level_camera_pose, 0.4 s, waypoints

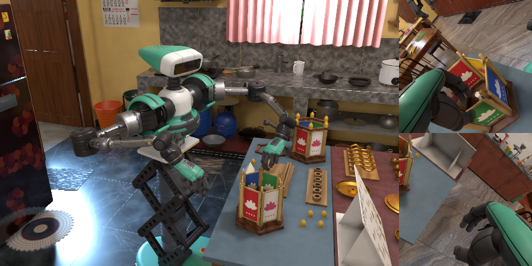R -30 700 1069, 0 100 0, 95 0 -30, 34, tips 15 22 124, 24 71 125, 6 71 125, -10 40 66, -21 39 60. L 302 796 1420, -3 100 -4, 69 5 72, 21, tips 15 -29 125, 24 -66 126, 6 -64 125, -10 -40 66, -22 -39 59. Base. Camera 1031, -1 40 92, 100 2 0
R493675517500600500595500470034t500500500i500500500m500500500r500500500l500500500 L575699605497600496569505572021t500500500i500500500m500500500r500500500l500500500 B500500500

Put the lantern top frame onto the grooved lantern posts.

R493675517500600501596500471035l500500499 L575699605497600497569504572070t500541499i492460499m500520450l500501501
